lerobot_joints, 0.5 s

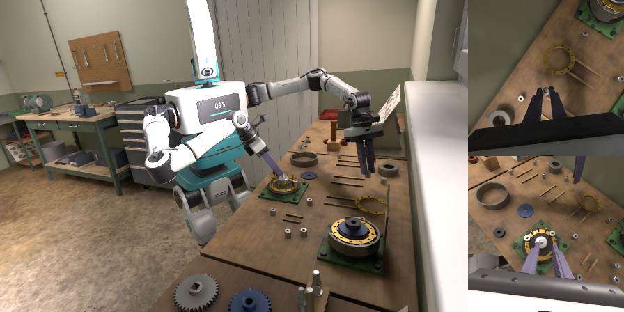R joints 71 22 -72 117 -114 78 24, 402 69 908, 21 48 -85, 91 -41 0, 30. L joints 105 45 -115 74 -78 65 6, 613 321 884, 24 -8 -97, -33 -94 0, 19. Torso joints 308. Base. Camera 1135 -564 1363, -80 48 -36, 56 82 -12
{"right_j1.pos": 71.1, "right_j2.pos": 22.5, "right_j3.pos": -71.7, "right_j4.pos": 117.3, "right_j5.pos": -113.7, "right_j6.pos": 78.4, "right_j7.pos": 23.7, "right_grip.pos": 24, "left_j1.pos": 104.7, "left_j2.pos": 45.2, "left_j3.pos": -114.6, "left_j4.pos": 73.6, "left_j5.pos": -77.7, "left_j6.pos": 65.4, "left_j7.pos": 6.0, "left_grip.pos": 15, "t1.pos": 308.2, "forward.pos": 0.0, "left.pos": 0.0, "turn_left.pos": 0.0}

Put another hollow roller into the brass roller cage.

{"right_j1.pos": 69.7, "right_j2.pos": 33.4, "right_j3.pos": -68.1, "right_j4.pos": 97.1, "right_j5.pos": -93.0, "right_j6.pos": 76.4, "right_j7.pos": -26.4, "right_grip.pos": 30, "left_j1.pos": 112.8, "left_j2.pos": 47.7, "left_j3.pos": -116.0, "left_j4.pos": 103.0, "left_j5.pos": -83.1, "left_j6.pos": 65.9, "left_j7.pos": 27.4, "left_grip.pos": 0, "t1.pos": 308.3, "forward.pos": 0.0, "left.pos": 0.0, "turn_left.pos": 0.0}
